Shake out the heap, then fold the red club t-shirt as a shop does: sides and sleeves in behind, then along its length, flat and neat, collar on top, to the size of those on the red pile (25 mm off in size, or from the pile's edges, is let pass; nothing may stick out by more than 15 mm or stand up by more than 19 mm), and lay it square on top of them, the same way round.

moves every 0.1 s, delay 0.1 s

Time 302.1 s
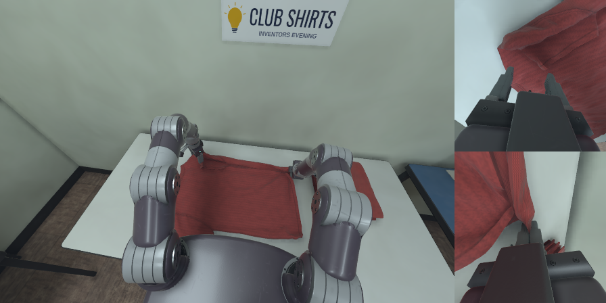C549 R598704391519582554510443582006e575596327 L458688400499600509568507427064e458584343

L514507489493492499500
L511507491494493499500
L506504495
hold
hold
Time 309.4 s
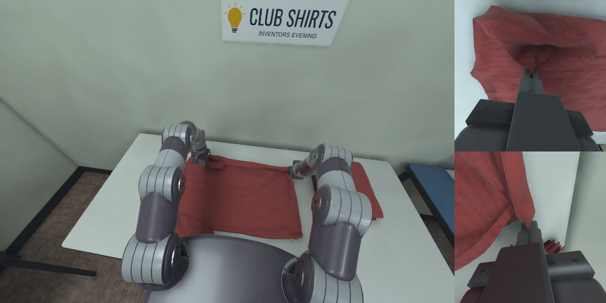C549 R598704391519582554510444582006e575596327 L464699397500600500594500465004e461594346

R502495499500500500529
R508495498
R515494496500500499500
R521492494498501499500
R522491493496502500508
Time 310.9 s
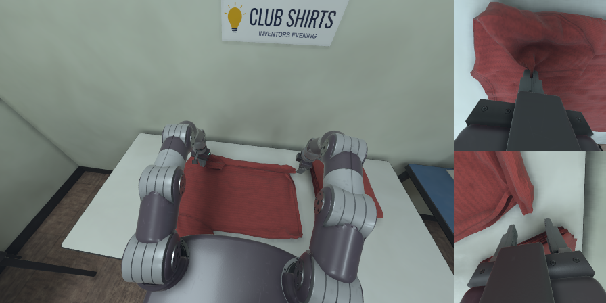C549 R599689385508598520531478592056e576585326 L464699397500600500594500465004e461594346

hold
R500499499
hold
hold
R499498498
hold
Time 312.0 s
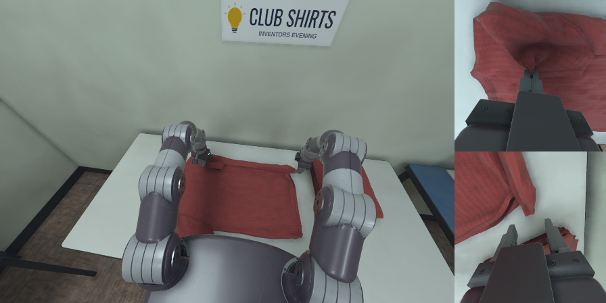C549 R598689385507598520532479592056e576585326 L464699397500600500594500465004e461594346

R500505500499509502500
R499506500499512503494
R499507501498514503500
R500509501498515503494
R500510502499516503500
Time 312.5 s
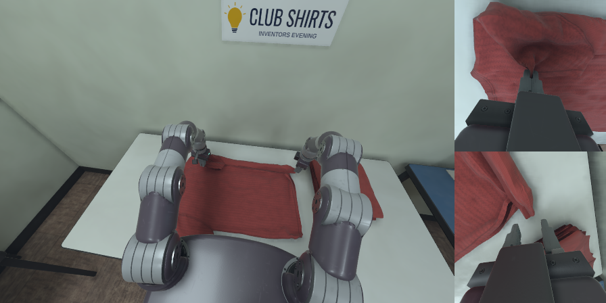C549 R599693386506599515553484584036e576590328 L464699397500600500594500465004e461593346

R499511502498516504497
R499514501498516503500
R500517500499515503500
R500518500499512502500
R499517499499509501500
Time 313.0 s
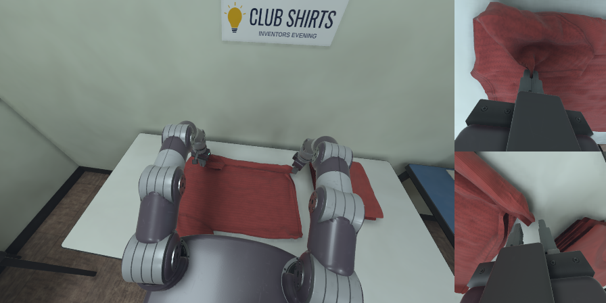C549 R599701387504599511576490565033e577601330 L464699397500600500594500465004e461593346

R499514499500505501500
R500510499501503500500
R500505499
R499500499500500500500
R499499499
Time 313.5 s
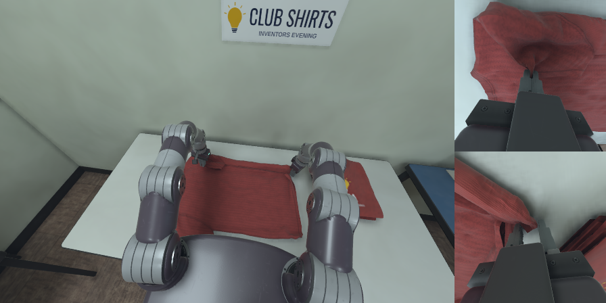C549 R598707387504599510581491559033e577605331 L464699397500600500594500465004e461593346

hold
hold
R500499499500500500488
hold
hold
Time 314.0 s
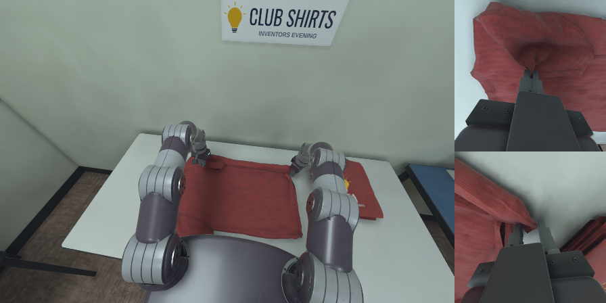C549 R598707387504599510580491559021e577606331 L464699397500600500594500465004e461593346

hold
R499499499500500500490
hold
R500499499501500500497
hold
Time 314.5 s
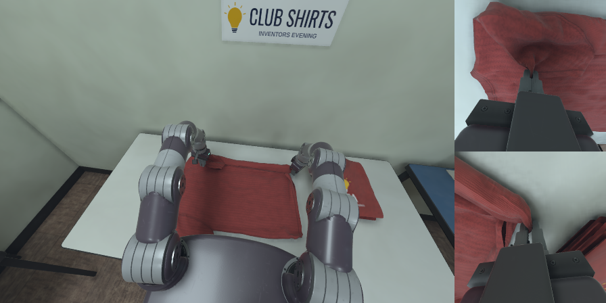C549 R598707387504599510580491559007e577606331 L464699397500600500594500465004e461593346

R500498498500500500504
hold
R500499499500500500495
R499499499500500500495
hold
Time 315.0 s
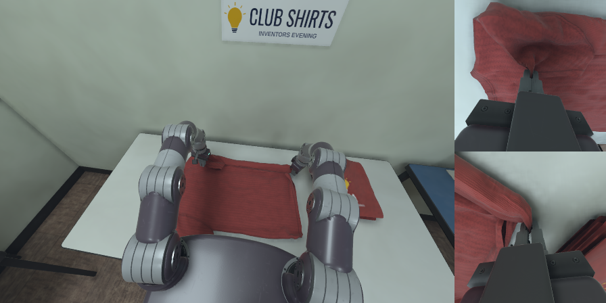C549 R599707387503599510580491559003e577605331 L464699397500600500594500465004e461593346

hold
hold
hold
hold
R500499499
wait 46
R501494501 L500497498
R502489503501500500500 L500495497
R502484504 L500494495
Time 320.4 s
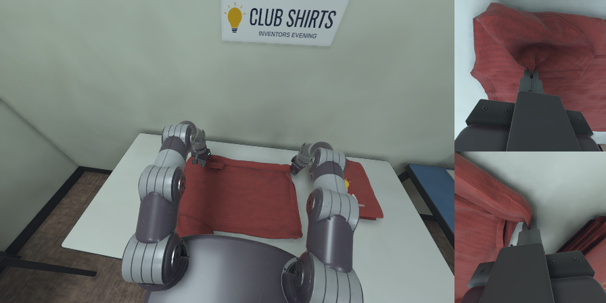C549 R599706388503599510580491559003e577604331 L464698396500600500594500465004e461592345

R503482504501500499500 L499492494501499500500
R503478504 L499490491501498500500
R502476501 L499489488500498501500
R501477496 L499489483499496501500
R500479491499500500500 L499490478500495500500
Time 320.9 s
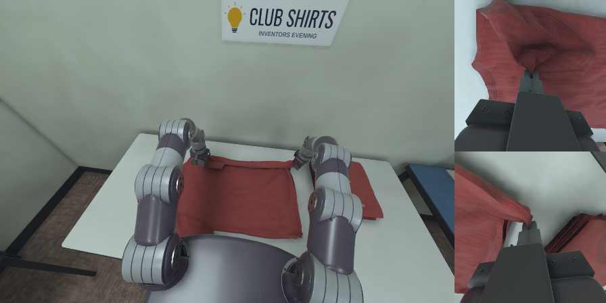C549 R600695389504599511580490559004e577596329 L464694392500600501595501468004e462585343

R499484486498500501500 L499491476500495500500
R498489483497500501500 L499494475499494500500
R497495482497500501500 L499497475499494500500
R497501482497500501500 L498500475500495500500
R497504482 L498502475500496500500
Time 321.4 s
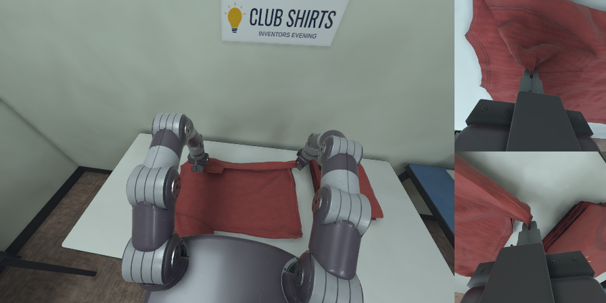C549 R599689382503600507580493559003e578588327 L463691379500600501598500478004e461576338

R496507482497500501500 L499504475500496500500
R496509483497501501500 L499506475500495500500
R496511483497501501500 L499507477499495500500
R496513485 L499510478499495500500
R497515487499500500500 L499513479500496500500
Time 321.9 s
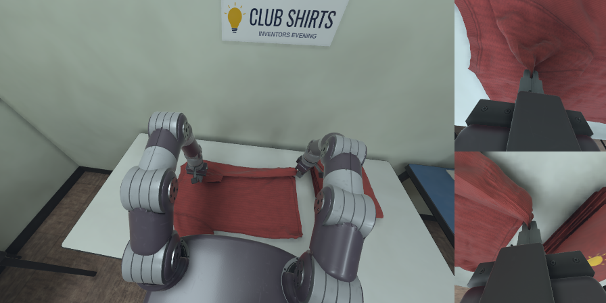C549 R597695373501600502581498559003e578588326 L463694366500600500599500486004e461575336

R497516488498500500500 L499513482500496500500
R498514491 L499512485500496500500
R498512493499499501500 L499511489
R498510494 L500509491500498501500
R499505497 L500504494
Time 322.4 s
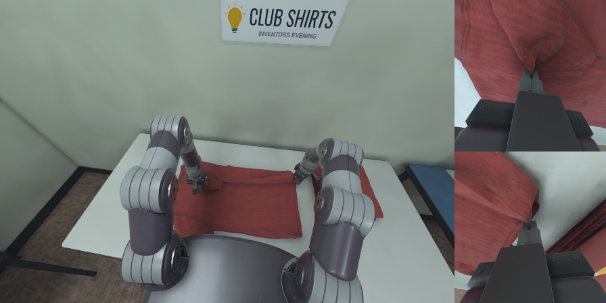C549 R596703368500600500580500559003e579592327 L463702358500600500600500492004e462578336

R500501498
hold
hold
hold
hold
R498500496 L502502498500498499500
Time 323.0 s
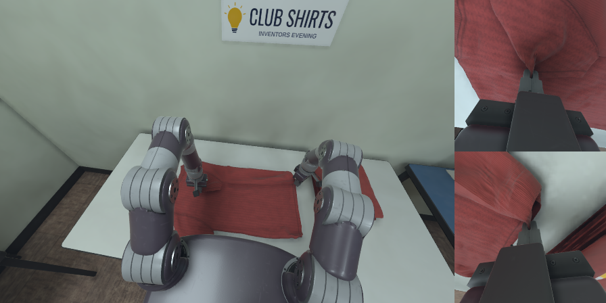C549 R596704368500600500580500559003e579592327 L463702357499600500600501493004e462578336

R497502492 L504504497500496499500
R497502491 L505505496500496499500
R498501492 L505505496500496499500
R497502491500501500500 L504504496500496500500
R497503491 L504504496500497500500
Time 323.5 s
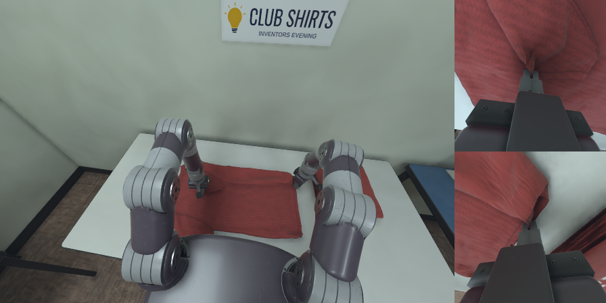C549 R595706363500600500581500559003e579591326 L465705356500600500600500501004e464581337

L503503497500498500500
R500499498
hold
hold
R499498499500499500521 L499498500500500500520
R500495499500499500528 L499495499500500500528
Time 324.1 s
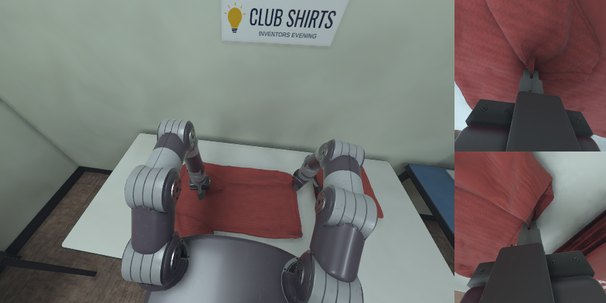C549 R594706362500600500581500559009e579591326 L466706356500600500600500502004e464581337

R502485499500499500500 L500485499500502500500
R503475498500498500504 L500475499500504500504
R500475496500495500500 L497474496500510500500
R497480494500493500500 L495479493500515500500
R496485493500492500500 L494484493500517500500
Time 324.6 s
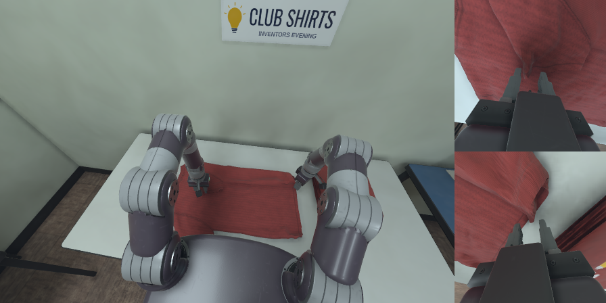C549 R595697361500600500577500564035e578582323 L465696355500600500600500491036e463572333

R496489493500492500504 L494488492500518500503
R496491492500492500500 L494490492500518500500
R496491492500492500500 L494490492500518500500
R496492492500492500500 L493491491500518500500
R496493492500492500500 L493492491500518500503
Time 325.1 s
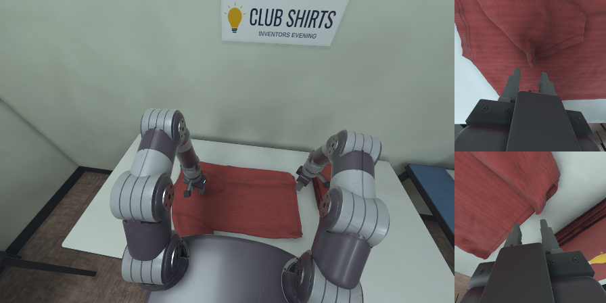C549 R593691358500600501567500575039e577576320 L462690351500600500591500458039e461566328

R496494492500492500500 L494493491500518500500
R495495491499492500503 L494495491500518500500
R495495492499492500500 L494496490500518500500
R495495492500492500504 L494497489500518501500
R495496491500493500500 L494498489500518501500
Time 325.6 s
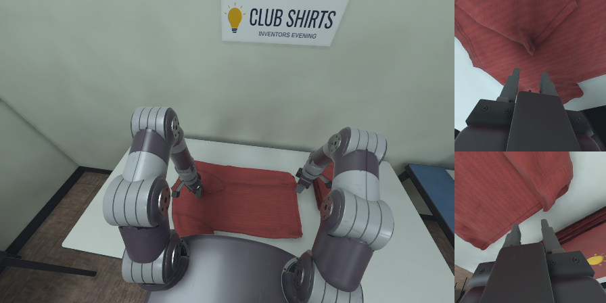C549 R591689354500600500554500584043e575572318 L459687346500600501571500429042e459563325

R495497490500493500500 L494498488500518500503
R495497491500493500500 L493498488500518500500
R494497490500493500500 L493498488500518500500
R494497490500492500500 L494499487499518500500
R494498489500492500500 L494498487500518500500
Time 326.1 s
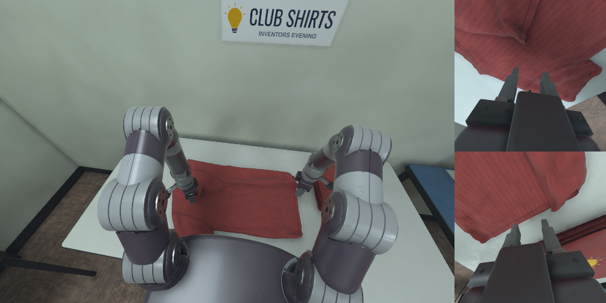C549 R588687349500600500542500591043e574569316 L456687340500600500542500409045e456561323

R494498490500493500500 L493498486500518500500
R494497490500493500500 L493499486500518500500
R494498490500493500500 L494499486500518500500e495498494
R494498490500493500503e498499499 L494499486500518500500e496500488
R494498488500493500500e498494499 L494499485500519500500e495500485
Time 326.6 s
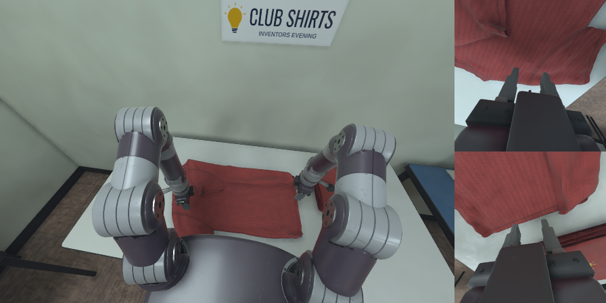C549 R585686344500600500529500596043e573566314 L453686333500600500509500400045e454560319

R494498489500493500500e498495498 L494499485500518500500
R494499490500494500500 L494499487500516500500
R495499492500495500500 L495499489500514500500
R496499493500495500500 L496499491500512500500
R497500494500496500500 L497499492499509500500
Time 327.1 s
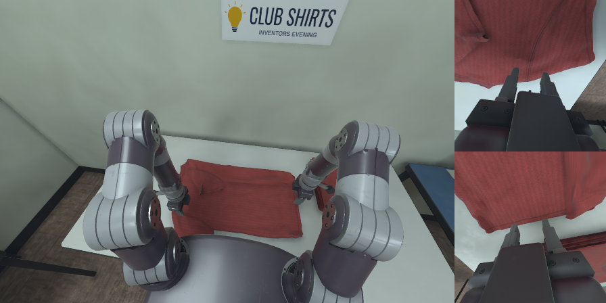C549 R582685339500600500517500598046e571563313 L450685326500600500477500403045e451559316

L498499495500505500500
R499499498 Le502503483
Le502503484
Le503503484
hold
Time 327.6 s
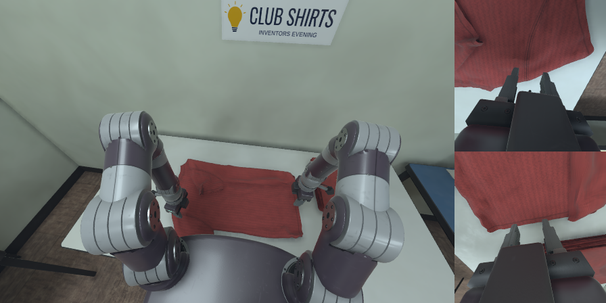C549 R581685338500600500515500599046e571563313 L449685324500600500471500404045e451559315

hold
B499500500
B492498500
R500499499 B478495499
L500498497500500500500 B464493499
B453491499
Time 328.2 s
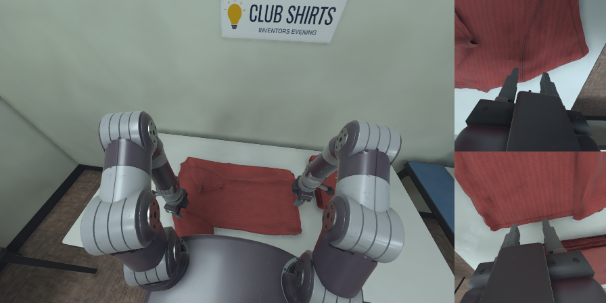C550 R581685336500600500515500599046e571563310 L449685323500600499471499404045e450558312

B447489498
B446488498
L501500501 B450489499
B460492499
B473495499
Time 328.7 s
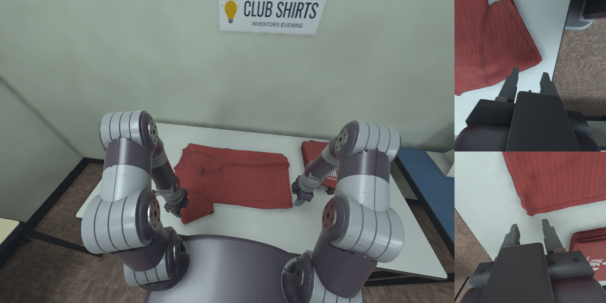C549 R581685339500600501515499599046e571563315 L449685325500600500471500404045e450559318

B487497500
hold
hold
hold
hold
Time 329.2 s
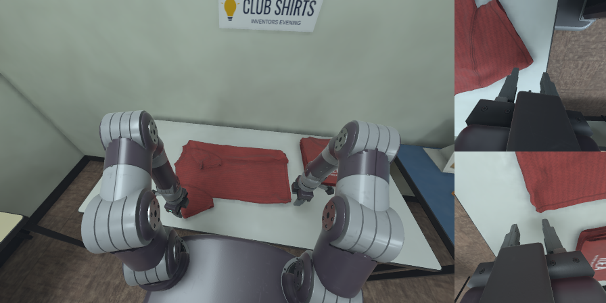C549 R581685337500600500515500599046e571563312 L449685324500600500471500404045e451559315

hold
R499503500500500500497 L500503498
R499508505500500500493 L500509499500501500497
R499512507 L499512500
R498513507500500500496 L499513500501501500497
